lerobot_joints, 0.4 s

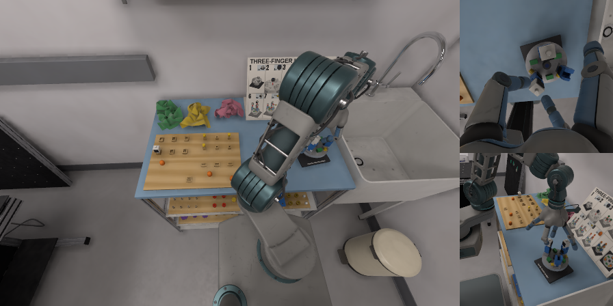R joints -28 76 14 103 1 63 90, 454 -203 169, 0 -1 -100, -76 -65 1, 36, tips 0 -28 157, 112 0 147, 0 27 157, -112 0 148. Torso joints 592. Base. Head -2 57. Camera 11 161 731, 55 -2 -83, -3 -100 0
{"j1.pos": -27.9, "j2.pos": 75.8, "j3.pos": 14.5, "j4.pos": 102.6, "j5.pos": 1.3, "j6.pos": 62.5, "j7.pos": 90.5, "grip.pos": 22, "thumb_x.pos": 0.0, "thumb_y.pos": -27.8, "thumb_z.pos": 157.0, "index_x.pos": 112.1, "index_y.pos": 0.0, "index_z.pos": 147.3, "middle_x.pos": 0.0, "middle_y.pos": 27.2, "middle_z.pos": 157.0, "ring_x.pos": -111.5, "ring_y.pos": 0.0, "ring_z.pos": 148.1, "t1.pos": 592.1, "forward.pos": 0.0, "left.pos": 0.0, "turn_left.pos": 0.0, "pan.pos": -1.9, "tilt.pos": 56.6}

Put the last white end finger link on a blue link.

{"j1.pos": -32.0, "j2.pos": 74.8, "j3.pos": 10.4, "j4.pos": 104.9, "j5.pos": 1.5, "j6.pos": 64.3, "j7.pos": 94.6, "grip.pos": 23, "thumb_x.pos": 0.0, "thumb_y.pos": -28.3, "thumb_z.pos": 157.2, "index_x.pos": 123.1, "index_y.pos": 0.0, "index_z.pos": 138.7, "middle_x.pos": 0.0, "middle_y.pos": 27.8, "middle_z.pos": 157.0, "ring_x.pos": -123.5, "ring_y.pos": 0.0, "ring_z.pos": 139.1, "t1.pos": 592.1, "forward.pos": 0.1, "left.pos": 0.0, "turn_left.pos": 0.0, "pan.pos": -2.0, "tilt.pos": 56.5}
